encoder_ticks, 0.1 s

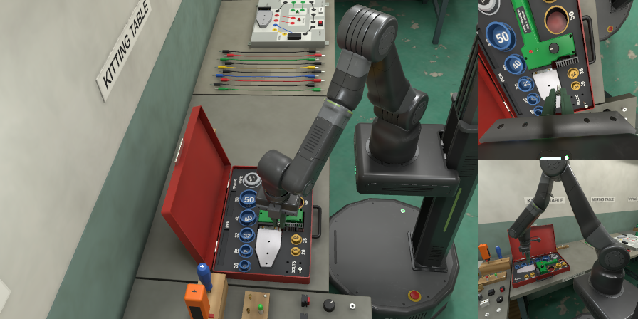R joints -53 40 91 -1 49 -26, 398 343 117, 0 -1 -100, -98 18 0, 9. Torso joints 435. Base. Camera 313 1118 1191, 15 -68 -72, -99 -12 -9
1440,2506,3084,2041,2607,1754,9,435,0,0,2048

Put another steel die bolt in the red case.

1388,2541,3023,2045,2631,1802,0,435,0,0,2048
